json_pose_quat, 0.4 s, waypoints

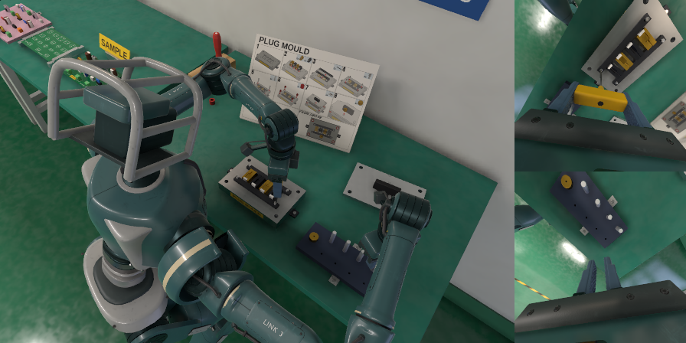R 381 -401 182, -1 0 -100, 97 -24 -1, 16. L 349 -88 160, 4 -4 -100, 73 69 0, 75. Base. Camera -48 -517 944, 37 49 -79, 82 -57 2
{"right": {"position": [0.381, -0.401, 0.182], "rotation": [0.001, -0.788, -0.616, 0.004], "gripper": 0.016}, "left": {"position": [0.349, -0.088, 0.160], "rotation": [0.026, 0.395, 0.918, -0.013], "gripper": 0.075}, "base": [0.000, 0.000, 0.000]}

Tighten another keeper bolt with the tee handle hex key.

{"right": {"position": [0.382, -0.400, 0.182], "rotation": [0.000, -0.788, -0.615, 0.002]}, "left": {"position": [0.350, -0.086, 0.164], "rotation": [0.024, 0.063, 0.998, -0.004], "gripper": 0.066}}
